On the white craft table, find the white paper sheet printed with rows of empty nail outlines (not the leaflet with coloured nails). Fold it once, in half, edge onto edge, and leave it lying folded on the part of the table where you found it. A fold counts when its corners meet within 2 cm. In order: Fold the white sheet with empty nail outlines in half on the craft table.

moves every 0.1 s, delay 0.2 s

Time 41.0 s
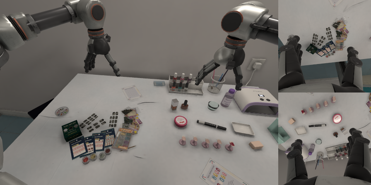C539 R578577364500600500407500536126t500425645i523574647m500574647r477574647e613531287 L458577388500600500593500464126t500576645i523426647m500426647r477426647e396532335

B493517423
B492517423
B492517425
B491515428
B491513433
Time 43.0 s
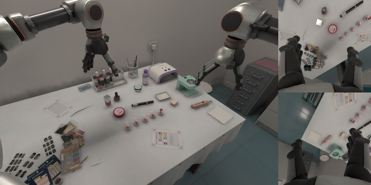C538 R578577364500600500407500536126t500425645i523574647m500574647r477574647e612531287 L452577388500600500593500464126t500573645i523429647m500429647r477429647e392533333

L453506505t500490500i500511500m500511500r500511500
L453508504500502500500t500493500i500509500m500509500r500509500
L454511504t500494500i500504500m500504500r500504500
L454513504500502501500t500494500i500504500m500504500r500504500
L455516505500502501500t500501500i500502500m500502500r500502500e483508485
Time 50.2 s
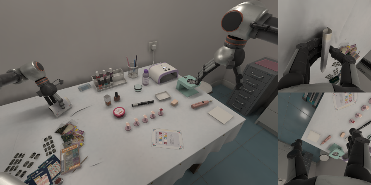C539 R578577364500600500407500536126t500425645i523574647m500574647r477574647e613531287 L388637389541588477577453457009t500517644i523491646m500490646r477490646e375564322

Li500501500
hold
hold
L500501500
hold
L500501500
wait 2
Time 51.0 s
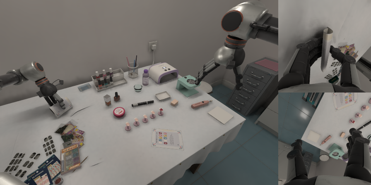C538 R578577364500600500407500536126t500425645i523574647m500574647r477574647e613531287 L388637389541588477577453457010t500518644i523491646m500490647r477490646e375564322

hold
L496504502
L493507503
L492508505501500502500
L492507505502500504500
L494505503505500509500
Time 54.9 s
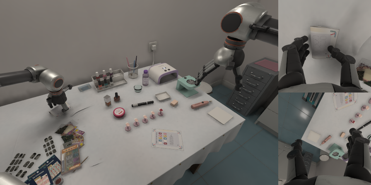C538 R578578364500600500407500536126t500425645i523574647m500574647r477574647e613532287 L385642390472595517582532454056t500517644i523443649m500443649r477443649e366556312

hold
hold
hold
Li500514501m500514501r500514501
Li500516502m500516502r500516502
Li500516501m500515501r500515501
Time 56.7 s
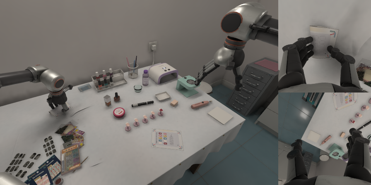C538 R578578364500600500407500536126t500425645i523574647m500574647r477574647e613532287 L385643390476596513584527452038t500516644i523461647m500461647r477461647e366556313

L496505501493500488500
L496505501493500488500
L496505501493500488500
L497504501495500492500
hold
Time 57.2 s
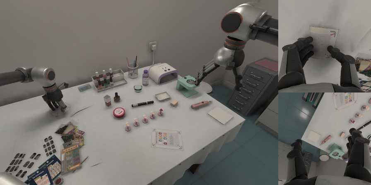C538 R578578364500600500407500536126t500425645i523574647m500574647r477574647e613532287 L384643391502600499587498451038t500517644i523461647m500461646r477461646e368558315

hold
L499495499t500514500i500509500m500509500r500509500
L500483499499500499500t500520500i500505500m500504500r500504500
L501469499500500500500t500523500i500497500m500497500r500497500
L503459497501500501500t500523500i500487500m500487500r500487500
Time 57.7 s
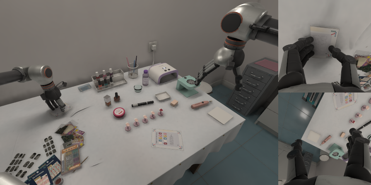C539 R578578364500600500407500536126t500425645i523574647m500574647r477574647e613532287 L383641391504600498587496451041t500523645i523464647m500464647r477465647e368558314

L504456494501500502500t500521500i500482500m500482500r500482500
L504458493t500521500i500480500m500480500r500480500
L505463493500500501500t500522500i500481500m500481500r500481500
L506469491500500501500t500521500i500481500m500481500r500482500
L506476491500500501500t500518499i500486500m500486500r500486500
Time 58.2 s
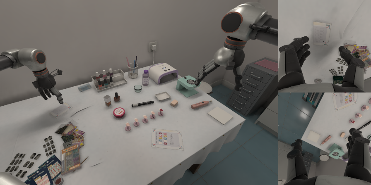C539 R578578364500600500407500536126t500425645i523574647m500574647r477574647e613532287 L386617388501600500587499451095t500557646i523443647m500443647r477443647e363554308

L505484492t500512499i500491500
L503492496i500494500m500494500r500493500
Lt500504500
Lt500502500
hold
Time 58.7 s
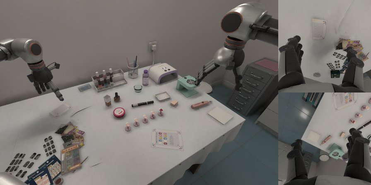C538 R578578364500600500407500536126t500425645i523574647m500574647r477574647e613532287 L388609385500600500587500451126t500575645i523426647m500427647r477426647e362553306

hold
hold
hold
hold
hold
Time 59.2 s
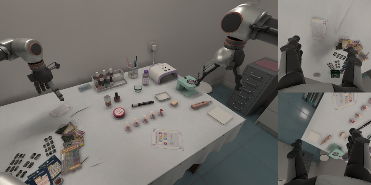C538 R578578364500600500407500536126t500425645i523574647m500574647r477574647e613532287 L388609385500600500587500451126t500576645i523426647m500426647r477426647e362553306

hold
hold
hold
hold
hold
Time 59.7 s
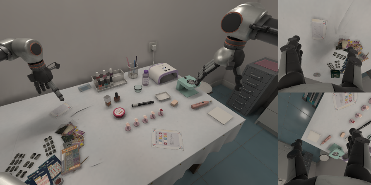C538 R578578364500600500407500536126t500425645i523574647m500574647r477574647e613532287 L388609385500600500587500451126t500576645i523426647m500426647r477426647e362553306

done
